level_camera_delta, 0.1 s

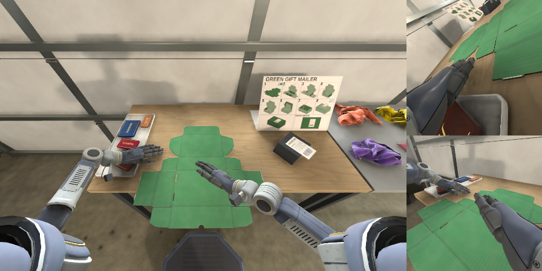R 3 557 208, -65 75 -12, -36 -17 92, 29, tips 55 104 74, 27 144 97, 5 153 102, -18 145 98, -40 123 85. L -294 656 375, 26 96 14, -83 29 -47, 30, tips 55 -104 75, 27 -144 97, 5 -153 102, -18 -145 97, -40 -123 85. Base. Head 0 49. Camera 1401, 0 75 66, 100 0 0

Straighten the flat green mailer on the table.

R489498499499502504500t501500501i501499500m500500500r500500500 L499501500500500500499i500500500m500500501r500500500l500499500 E500500
